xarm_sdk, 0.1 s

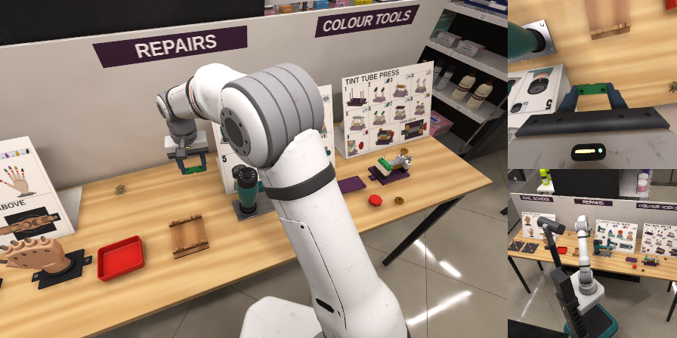R 438 473 129, 0 -1 -100, -47 88 -1, 53. Base. Camera 0 170 669, 65 17 -74, 25 -97 0
arm.set_servo_cartesian([438.2, 472.7, 129.0, -179.5, 0.0, -152.1])
arm.set_gripper_position(407)
base.move(0.0, 0.0, 0.0)

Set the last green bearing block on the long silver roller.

arm.set_servo_cartesian([474.1, 419.6, 130.2, -179.6, 0.0, -159.6])
arm.set_gripper_position(322)
base.move(0.3, 0.0, 0.0)
